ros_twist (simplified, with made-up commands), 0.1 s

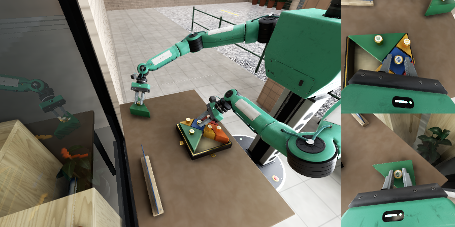R 810 -362 75, 37 56 -74, 83 -55 -1, 24. L 529 -73 81, 65 -21 -73, -31 -95 1, 38. Base. Camera 881 412 682, -25 -68 -68, -94 35 0

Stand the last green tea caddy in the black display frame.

right_twist: {linear: {x: -0.042, y: 0.069, z: 0.161}, angular: {x: 0.00, y: 0.01, z: -0.34}}
right_gripper: {position: 0.000}
left_twist: {linear: {x: -0.048, y: 0.117, z: 0.132}, angular: {x: 0.01, y: 0.02, z: -0.18}}
left_gripper: {position: 0.078}
cmd_vel: {linear: {x: 0.000, y: 0.000}, angular: {z: 0.00}}
